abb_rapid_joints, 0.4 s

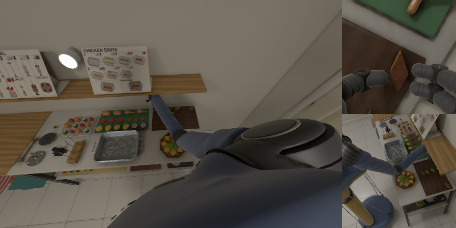R joints 29 2 -2 69 20 -99 -16, 895 -282 43, 0 0 -100, 100 -5 0, 33, tips 0 -28 158, 15 28 159, -15 28 160. Torso joints 930. Base. Head -29 52. Camera 124 -42 949, 54 -30 -79, -48 -88 0
MoveAbsJ [29.2,2.3,-2.0,69.1,19.6,-98.6,-15.7], vmax, fine, tool0;
g_MoveTo 32.7;
Set_thumb [0.0,-27.5,158.3];
Set_index [15.2,27.7,159.5];
Set_middle [-15.2,27.6,159.5];
Set_torso [929.9];
Set_base [0.0,0.0,0.0];
Set_head [-28.7,51.5];

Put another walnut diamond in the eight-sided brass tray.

MoveAbsJ [29.2,2.1,-1.6,68.2,19.5,-97.6,-15.9], vmax, fine, tool0;
g_MoveTo 30.6;
Set_thumb [0.0,-26.5,157.8];
Set_index [15.2,25.7,159.8];
Set_middle [-15.2,25.6,159.8];
Set_base [-0.1,0.0,0.0];
Set_head [-28.6,51.6];
